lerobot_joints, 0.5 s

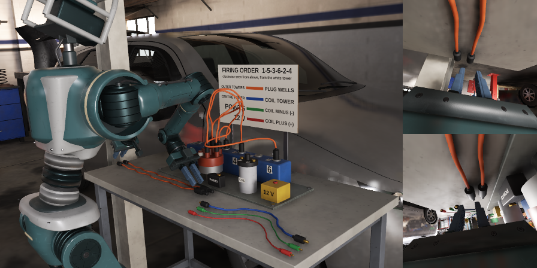R joints 94 -9 -131 81 98 -96 -5, 400 -85 871, 0 -71 -70, 100 1 0, 24. L joints 92 57 -127 107 52 -94 -32, 398 448 873, 1 72 -69, -100 3 1, 24. Torso joints 422. Base. Camera -446 -1093 1330, 64 74 -22, 75 -67 -5
{"right_j1.pos": 94.0, "right_j2.pos": -8.8, "right_j3.pos": -130.6, "right_j4.pos": 81.0, "right_j5.pos": 98.2, "right_j6.pos": -95.6, "right_j7.pos": -5.3, "right_grip.pos": 22, "left_j1.pos": 91.7, "left_j2.pos": 57.5, "left_j3.pos": -127.3, "left_j4.pos": 107.0, "left_j5.pos": 52.4, "left_j6.pos": -94.1, "left_j7.pos": -31.8, "left_grip.pos": 22, "t1.pos": 421.7, "forward.pos": 0.0, "left.pos": 0.0, "turn_left.pos": 0.0}

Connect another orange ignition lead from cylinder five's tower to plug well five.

{"right_j1.pos": 92.2, "right_j2.pos": -8.9, "right_j3.pos": -130.5, "right_j4.pos": 79.8, "right_j5.pos": 96.1, "right_j6.pos": -95.8, "right_j7.pos": -5.8, "right_grip.pos": 22, "left_j1.pos": 90.1, "left_j2.pos": 56.3, "left_j3.pos": -127.1, "left_j4.pos": 105.1, "left_j5.pos": 52.4, "left_j6.pos": -93.2, "left_j7.pos": -31.2, "left_grip.pos": 22, "t1.pos": 421.4, "forward.pos": -0.2, "left.pos": 0.0, "turn_left.pos": 0.0}
